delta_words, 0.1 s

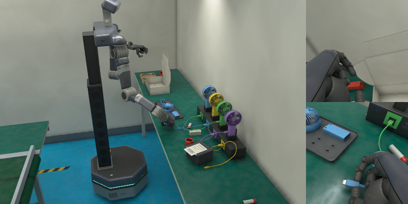R 57 1038 1791, -20 90 39, 89 1 45, 0, tips 18 35 106, 22 58 107, 6 43 68, -10 40 61, -21 40 55. L -104 746 2558, 46 89 -7, -77 36 -52, 17, tips 17 -25 106, 17 -70 108, 6 -44 74, -10 -41 66, -21 -39 60. Base. Camera 1051, -2 43 90, 100 4 0

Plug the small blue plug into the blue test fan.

R right 3 up 25 away 1 tipaway 0 close 1t501505498i497495498m500500498r500500498l500500498 L left 1 tipaway 0 close 1t500500500i500500500m500500500r500500499l500500500 B500500500
